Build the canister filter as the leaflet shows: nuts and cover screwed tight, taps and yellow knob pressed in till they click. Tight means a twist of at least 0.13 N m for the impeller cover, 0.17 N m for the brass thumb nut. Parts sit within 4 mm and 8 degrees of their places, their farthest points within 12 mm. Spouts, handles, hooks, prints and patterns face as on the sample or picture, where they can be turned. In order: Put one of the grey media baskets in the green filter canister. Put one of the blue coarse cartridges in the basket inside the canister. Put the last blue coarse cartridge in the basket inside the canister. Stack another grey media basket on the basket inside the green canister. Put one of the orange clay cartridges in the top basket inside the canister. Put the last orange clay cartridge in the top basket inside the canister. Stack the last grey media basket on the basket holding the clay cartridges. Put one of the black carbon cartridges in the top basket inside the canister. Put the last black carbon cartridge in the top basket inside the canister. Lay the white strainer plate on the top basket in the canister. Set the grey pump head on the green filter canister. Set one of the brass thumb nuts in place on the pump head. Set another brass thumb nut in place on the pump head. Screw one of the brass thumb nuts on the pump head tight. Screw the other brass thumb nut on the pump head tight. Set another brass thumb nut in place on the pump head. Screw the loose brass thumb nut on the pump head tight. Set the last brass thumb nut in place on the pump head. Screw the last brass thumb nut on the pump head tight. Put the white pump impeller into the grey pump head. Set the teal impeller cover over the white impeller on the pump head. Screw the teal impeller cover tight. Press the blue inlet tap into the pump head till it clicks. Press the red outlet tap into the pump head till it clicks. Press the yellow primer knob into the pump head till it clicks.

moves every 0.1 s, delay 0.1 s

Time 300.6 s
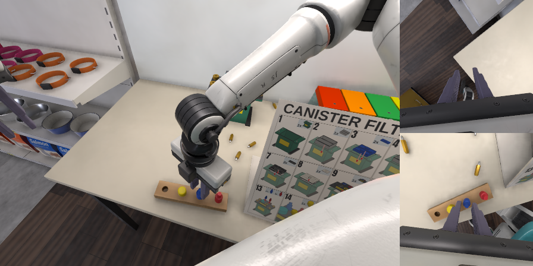C548 R501613297500600500572500430028e561509323 L388580322500600500572500570034e387529249 E477549

R501506500
hold
hold
R499500500500500500472
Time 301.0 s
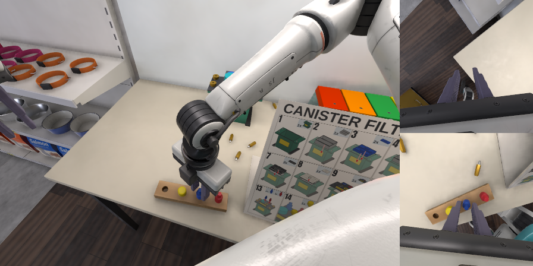C548 R501614297500600500572500430028e561510323 L388580322500600500572500570034e387529249 E477549

hold
hold
hold
hold
